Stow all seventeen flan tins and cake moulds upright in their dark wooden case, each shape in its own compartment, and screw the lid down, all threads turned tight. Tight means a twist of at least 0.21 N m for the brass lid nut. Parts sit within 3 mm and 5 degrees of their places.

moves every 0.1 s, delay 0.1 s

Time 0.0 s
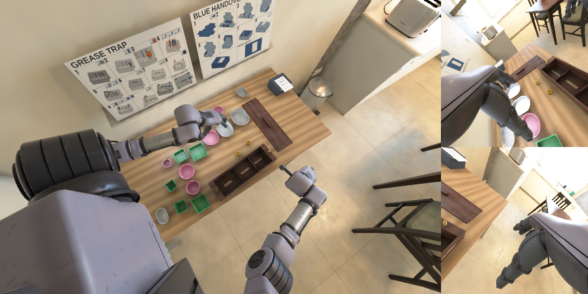C568 R586712298500600500585500553096t515488623i526605624m505606625r484606622l460602603e525634219 L487690349500600500415500447096t515512623i526395624m505394625r484394622l460398603e397635295 E558569

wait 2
Rr501490501l500498501
Rr504458494l505476507
Rr505437467l511447495
Rr503450447l512440467
Rr501479458l507463454
Rr500498478l501491467
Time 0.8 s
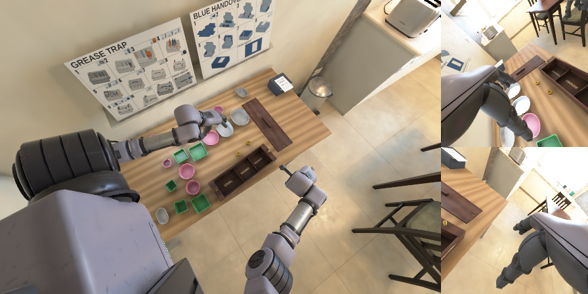C568 R586712298500600500585500553096t515488623i526605624m505606625r489542589l472547597e525634219 L487690349500600500415500447096t515512623i526395624m505394625r484394622l460398603e397635295 E558569

Rr500500492l499502485
Rr500500496l500501494
R501500499
R504502495500502499500
R509506488500504498500
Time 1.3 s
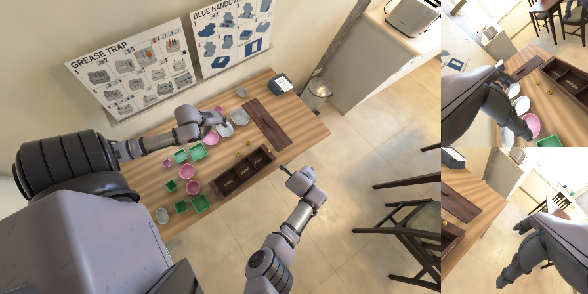C568 R586712298500600500585500553096t515488623i526605624m505606625r489540566l473537560e525634219 L487690349500600500415500447096t515512623i526395624m505394625r484394622l460398603e397635295 E558569

R515510479501506496500
R521512471502508494500
R526515463502510492500
R531516455502512490500
R534516446504513489500
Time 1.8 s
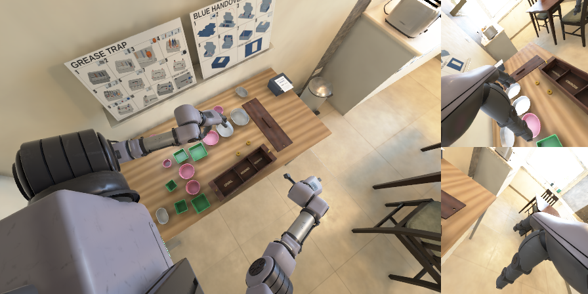C568 R597718284511599502591489540096t515488623i526605624m505606625r489540566l473537560e526639210 L487690349500600500415500447096t515512623i526395624m505394625r484394622l460398603e397635295 E558569

R534514441505512488500
R535513433505510486500
R533509432506508486500
R531506427507506486500
R527503426508503487500
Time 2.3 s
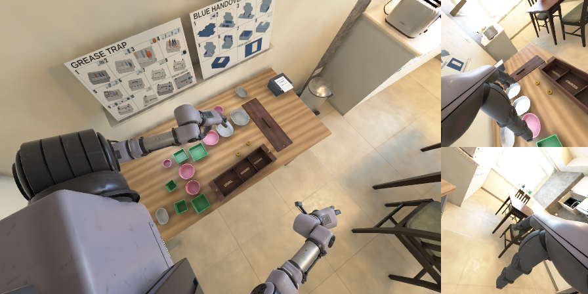C568 R616725250534594508592465520096t515488623i526605624m505606625r489540566l473537560e526645190 L487690348500600500415500447096t515512623i526395624m505394625r484394622l460398603e397635295 E558569

R521501425508500488500
R515499425507497491500
R509498426507495494500
R503498425506493498500
R497499428504492502500e493494448
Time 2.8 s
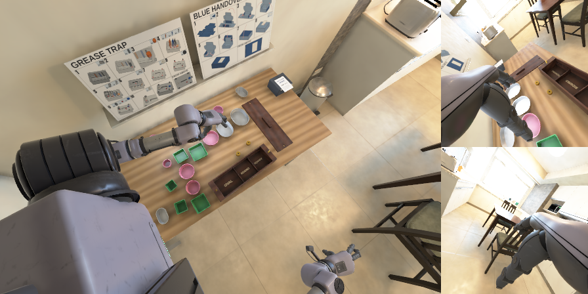C568 R625725211547585522584449518096t515488623i526605624m505606625r489540566l473537560e523647164 L487690348500600500415500447096t515512623i526395624m505394625r484394622l460398603e397635295 E558569

R492498429502491506500e493491450
R489498432501492510500e493488452
R487497433499493513500
R486496435497495515500
R486494439495498515500
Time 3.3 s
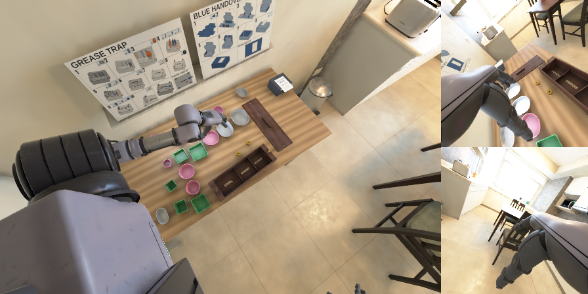C568 R619724175529591529588463531096t515488623i526605624m505606625r489540566l473537560e520639138 L487690348500600500415500447096t515512623i526395624m505394625r484394622l460398603e397635295 E558569

R486493442493500516500
R487491444492501515500
R489489447491503514500
R491488451490505513500
R493488458490505511500
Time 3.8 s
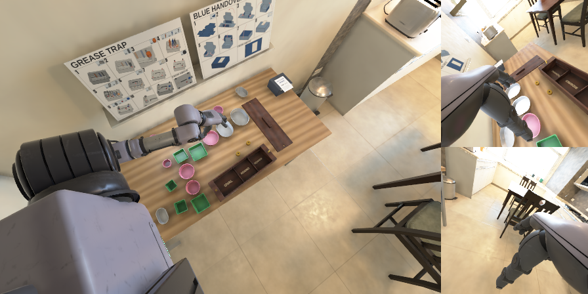C568 R612720147505598517594489533096t515488623i526605624m505606625r489540566l473537560e519630123 L487690348500600500415500447096t515512623i526395624m505394625r484394622l460398603e397635295 E558569

R495487464491505509500
R497488470492505507500
R498489475493505505500
R499491480494504504500
R499494487496503503500
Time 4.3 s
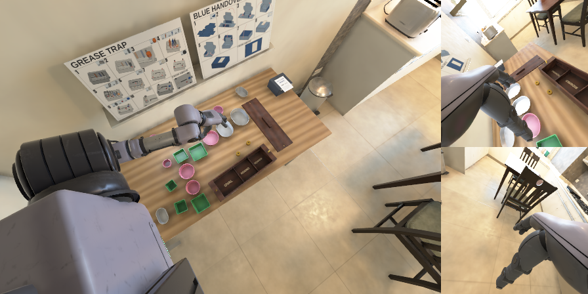C568 R609713128491600502597509524096t515488623i526605624m505606625r489540566l473537560e520621114 L487690349500600500415500447096t515512623i526395624m505394625r484394622l460398603e397635295 E558569

R500496493497502501500
hold
hold
hold
Rt500503501i500497501m500497500 L498502484500501499500
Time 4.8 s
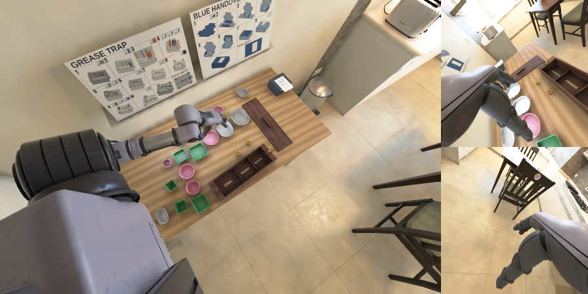C568 R609711124488599497597512520096t515488623i526605624m505606625r489540566l473537560e521619112 L487690349500600500415500447096t515512623i526395624m505394625r484394622l460398603e397635295 E558569

Rt500506501i499494501m500493500 L496504467499503498500
Rt500509501i499491501m500491500 L492505450499503496500
Rt500510500i499490500m500490500 L489501443500503495500
Rt500510500i499490500m500490500 L484495438501502495500
Rt500510500i499490500m500489500 L481488439501501496500
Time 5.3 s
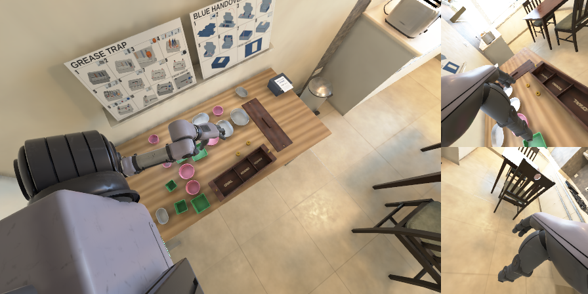C568 R609711124488599497597512520083t515497624i525595626m505597625r489540566l473537560e521619112 L485691330505600500413504450096t515512623i526395624m505394625r484394622l460398603e392636277 E558569

Rt500511500i499490500m500489500 L479482449502499496500
Rt500511500i499490500m500489500 L479480463503497497500
Rt500511500i499490500m500489500 L481481474503496499500
Rt500511500i499490500m500489500 L486485483503497500500
Rt500510500i499489500m500489500 L493492493
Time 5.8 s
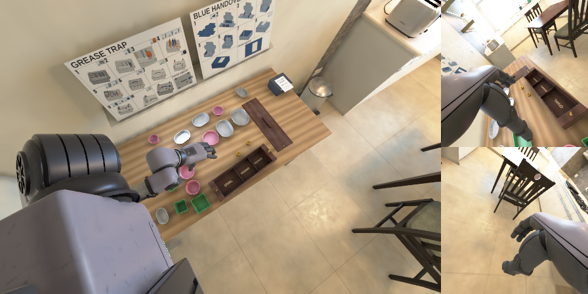C568 R609711124488599497597512520047t515516624i523577626m505577625r489540566l473537560e521619112 L474682305511599506416512448096t515512623i526395624m505394625r484394622l460398603e387625238 E558569

Rt500509500i499489500m500489500 L497498498
Rt500509500i499493500m500495500
Rt500508500i499494500m500495500
Rt500503500m500496500
Rm500499500 L500500500
